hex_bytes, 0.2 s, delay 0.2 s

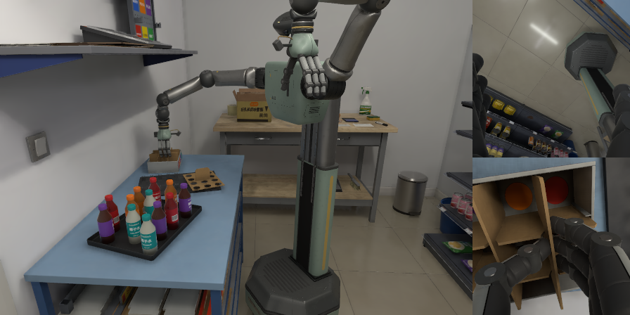R -413 540 1667, 3 99 -14, 3 -14 -99, 0, tips 0 -8 143, 23 5 147, 0 6 147, -23 7 147. L 182 94 899, 0 100 0, -45 0 90, 126, tips 0 76 145, 23 -74 147, 0 -74 147, -23 -74 147. Base. Camera 636, 0 32 95, 100 1 0

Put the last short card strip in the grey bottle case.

8047FE81C800800800FFF800800800800800800800800800800800800800800800800800800000800800800800800800800800800800800800800800800
